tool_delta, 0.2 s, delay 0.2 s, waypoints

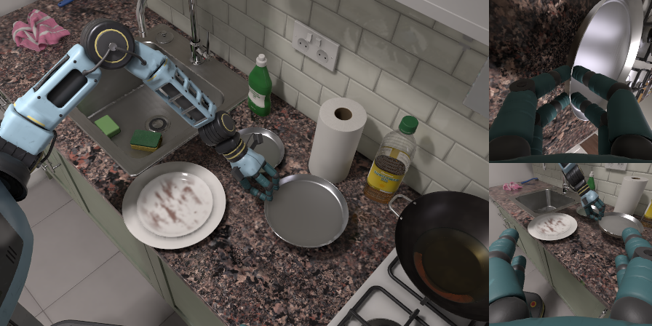R -58 766 210, -4 23 97, 100 -1 4, 112, tips 19 -66 131, 19 66 131, -19 66 131, -19 -66 131. L 76 949 624, 59 75 -30, 66 -66 -35, 0, tips 18 8 131, 19 -5 130, -19 -6 130, -19 7 131. Camera 1023, 1 80 60, 100 -1 0

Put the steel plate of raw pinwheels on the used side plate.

R500499500500500500500 L479450455501501497500t500480488i500528481m500528482r500472481
